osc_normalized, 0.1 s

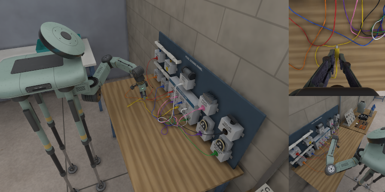R 613 -28 145, 18 -1 -98, -7 -100 0, 13. Base. Camera 227 -1086 1072, 27 73 -63, 94 -35 0

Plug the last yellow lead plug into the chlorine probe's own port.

[0.091, 0.092, 0.097, 0.000, -0.002, 0.018, 1.00, 0.000, 0.000, 0.000]
